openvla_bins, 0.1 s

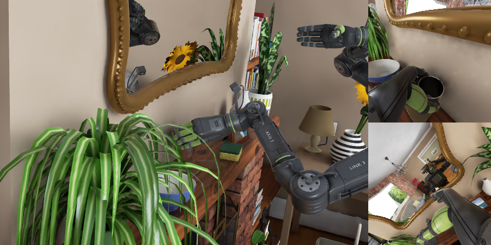R 407 -274 1502, -76 20 -62, -65 -26 71, 96, tips 15 -12 123, 21 106 124, 4 106 125, -13 107 122, -28 104 102. L 6 41 1474, -61 40 68, 75 2 66, 64, tips 16 -10 125, 21 -89 126, 4 -88 125, -12 -85 122, -27 -86 109. Camera 581, 9 -95 -29

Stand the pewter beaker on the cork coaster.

128 128 128 128 128 128 255 128 128 128 128 128 128 128 128 128 128 128 128 128 128 128 127 135 127 128 128 128 129 128 129 128 128 128 128 128 127 128 128 128 128 128 128 128
